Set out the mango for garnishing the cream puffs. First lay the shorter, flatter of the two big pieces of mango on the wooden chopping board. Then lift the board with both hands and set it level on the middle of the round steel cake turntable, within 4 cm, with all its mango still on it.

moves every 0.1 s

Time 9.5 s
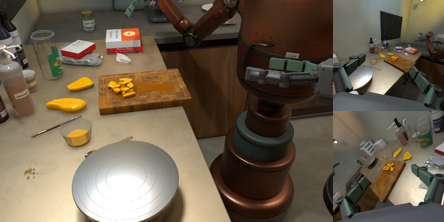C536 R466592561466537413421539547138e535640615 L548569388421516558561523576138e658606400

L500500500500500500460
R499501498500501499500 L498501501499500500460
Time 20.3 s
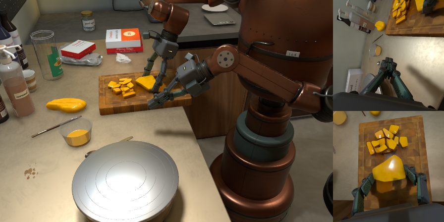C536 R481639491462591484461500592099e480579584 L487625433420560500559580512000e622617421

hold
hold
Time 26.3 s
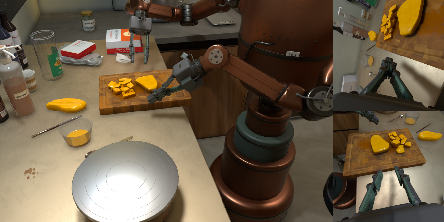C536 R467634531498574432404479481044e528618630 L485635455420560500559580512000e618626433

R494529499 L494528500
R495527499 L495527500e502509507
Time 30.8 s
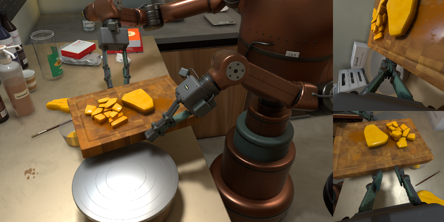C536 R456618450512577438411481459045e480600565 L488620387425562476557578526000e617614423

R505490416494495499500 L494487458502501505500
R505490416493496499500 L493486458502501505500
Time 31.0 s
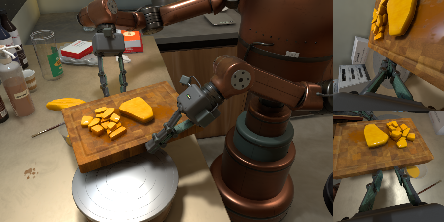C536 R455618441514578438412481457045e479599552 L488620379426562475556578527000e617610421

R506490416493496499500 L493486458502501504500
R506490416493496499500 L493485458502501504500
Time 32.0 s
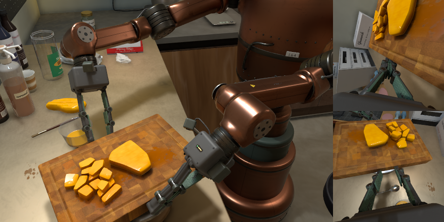C536 R451624396521577439418481447045e490583504 L492625338429561466552579533000e607589419

R513505485 L487504520
R511504489 L489500514
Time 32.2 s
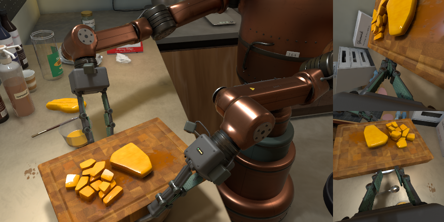C536 R451625396521576438418480447046e491584504 L492626338428561466551579533000e607590420

R508504494 L494500507
R504503498 L498500499
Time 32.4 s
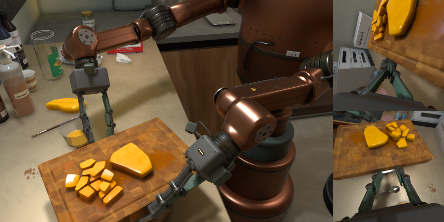C536 R451625396521575437417479448046e490585505 L492626338427560467551580532000e606589420

R501503503 L503500493
R497501507 L505500491e493471499
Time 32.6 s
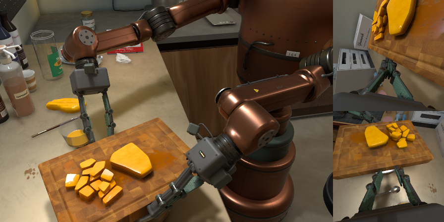C536 R451625396522574436417479447044e490587506 L492626338425559470551580532000e605586420

R494500510 L508497487e497470494
R492495512 L510493486e505473490
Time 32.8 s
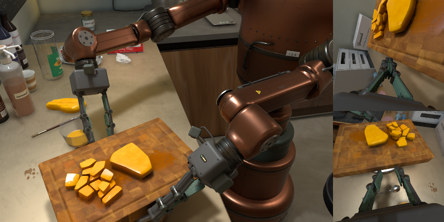C536 R450625397522574436417479448044e489587507 L492627336425559471551580532000e605581420

R495496511 L511494488e507483490
L508498493
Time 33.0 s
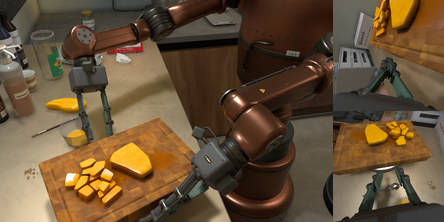C536 R449625399522574436417479448044e489588509 L494625333425559470551580532000e606578418

hold
hold
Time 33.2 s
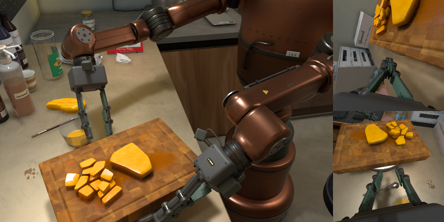C536 R449625400522574436417480448044e488588509 L495626332425559470551580532000e606577417

hold
R504495504500500500540 L505495501500500500540
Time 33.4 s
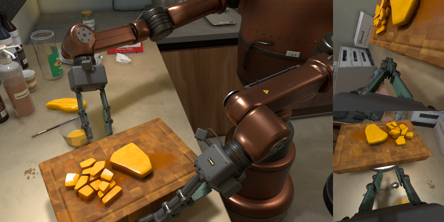C536 R449625400522574436417480448044e488588509 L495625333425559470551580532000e607577417

R507490507500500500540 L509491502500500500540e541510470
R511485512500500500540 L517486504500500500540e552512464
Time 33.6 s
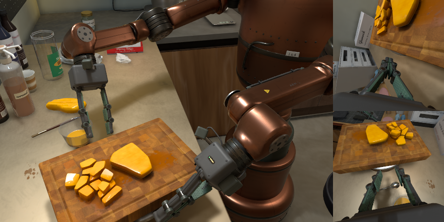C536 R449624401522574436417480448049e487589511 L496624333426560470551580532002e613578412

R517477516500500500540 L523478509500500501540e556507465
R522471522500500500540 L529470512500500501540
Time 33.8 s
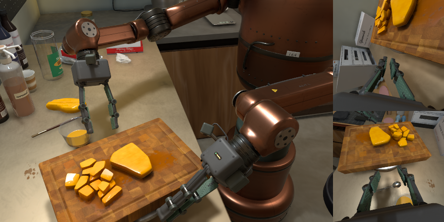C536 R451621402522574436417479448061e486590515 L498622333426560470551580532013e621580406

R529466526500500500540 L534466517500501501540
R533465525500499500540 L537466519500501500540
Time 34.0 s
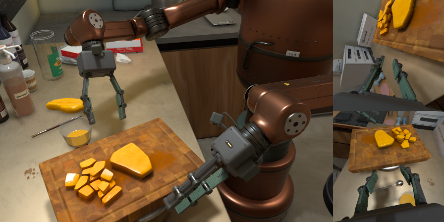C536 R456615407521574436417479448083e483592522 L504615336426559469550580532035e632579401

R532467522500499499540 L534469519500501500540
R527473518500499499540 L528473516501501500540
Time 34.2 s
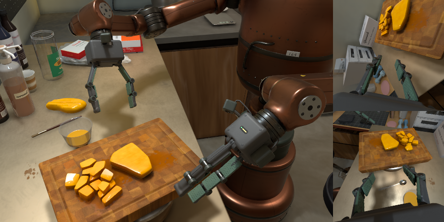C536 R462609411521574436417479448101e482592527 L511610339425559469550580532053e641578397

R519481514500499499537 L520481512501501500540
R513487509 L513487508501501500540
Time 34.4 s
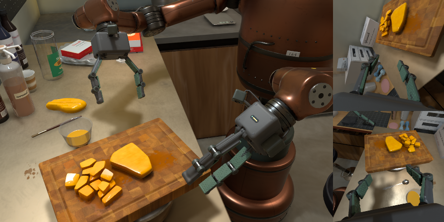C536 R466605414521574436417479448119e481592530 L515606342425559470551580532071e647577395

R507493505 L507493505500500500540
L503497502500500500540
